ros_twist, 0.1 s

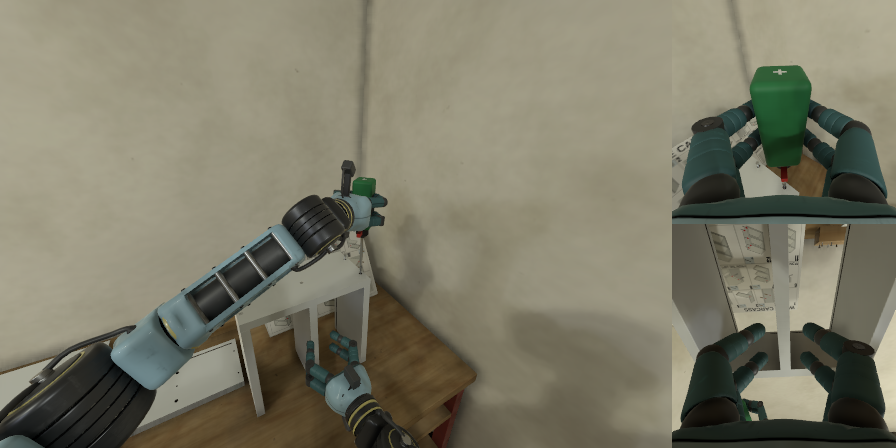R 528 -53 185, 94 35 2, -35 94 3, 38, tips 18 -27 131, 19 27 131, -19 27 131, -19 -27 131. L 644 -163 461, 81 -57 -17, -58 -81 -3, 34, tips 20 22 129, 19 -28 131, -19 -27 130, -19 23 130. Base. Head -10 24. Camera 140 -15 644, 90 -15 -40, -17 -99 0

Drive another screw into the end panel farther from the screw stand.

right_twist: {linear: {x: 0.000, y: 0.000, z: 0.000}, angular: {x: 0.00, y: 0.00, z: 0.00}}
right_gripper: {position: 0.038}
right_thumb: {thumb_x: 0.000, thumb_y: 0.000, thumb_z: 0.000}
right_index: {index_x: 0.000, index_y: 0.000, index_z: 0.000}
right_middle: {middle_x: 0.000, middle_y: 0.000, middle_z: 0.000}
right_ring: {ring_x: 0.000, ring_y: 0.000, ring_z: 0.000}
left_twist: {linear: {x: 0.000, y: 0.000, z: 0.000}, angular: {x: 0.00, y: 0.00, z: 0.00}}
left_gripper: {position: 0.019}
left_thumb: {thumb_x: 0.000, thumb_y: 0.000, thumb_z: 0.000}
left_index: {index_x: 0.000, index_y: 0.000, index_z: 0.000}
left_middle: {middle_x: 0.000, middle_y: 0.000, middle_z: 0.000}
left_ring: {ring_x: 0.000, ring_y: 0.000, ring_z: 0.000}
cmd_vel: {linear: {x: 0.000, y: 0.000}, angular: {z: 0.00}}
head: {pan: 0.00, tilt: 0.00}
